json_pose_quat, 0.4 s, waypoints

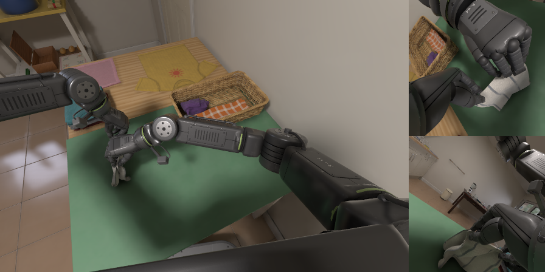R 403 214 923, -6 50 -86, -10 86 50, 0, tips 12 30 105, 17 42 105, 2 42 107, -10 39 103, -24 40 92. L 498 229 923, -7 45 -89, -13 88 46, 0, tips 14 -32 105, 18 -44 106, 4 -43 106, -11 -38 103, -23 -40 92. Base. Head -8 55. Camera 127 -9 1412, 57 -8 -82, -14 -99 0
{"right": {"position": [0.403, 0.214, 0.923], "rotation": [0.016, 0.058, -0.964, -0.260], "gripper": 0.000, "thumb": [0.012, 0.030, 0.105], "index": [0.017, 0.042, 0.105], "middle": [0.002, 0.042, 0.107], "ring": [-0.010, 0.039, 0.103], "little": [-0.024, 0.040, 0.092]}, "left": {"position": [0.498, 0.229, 0.923], "rotation": [0.020, 0.074, -0.969, -0.235], "gripper": 0.000, "thumb": [0.014, -0.032, 0.105], "index": [0.018, -0.044, 0.106], "middle": [0.004, -0.043, 0.106], "ring": [-0.011, -0.038, 0.103], "little": [-0.023, -0.040, 0.092]}, "base": [0.000, 0.000, 0.000], "head": [-0.139, 0.958]}

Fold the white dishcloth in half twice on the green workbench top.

{"right": {"position": [0.406, 0.187, 0.914], "rotation": [0.017, 0.059, -0.964, -0.260], "thumb": [0.014, 0.045, 0.100], "index": [0.017, 0.033, 0.102], "middle": [0.003, 0.036, 0.104], "ring": [-0.010, 0.038, 0.102]}, "left": {"position": [0.502, 0.202, 0.915], "rotation": [0.019, 0.075, -0.969, -0.237], "thumb": [0.014, -0.047, 0.100], "index": [0.017, -0.032, 0.101], "middle": [0.004, -0.038, 0.104], "ring": [-0.011, -0.039, 0.103]}}
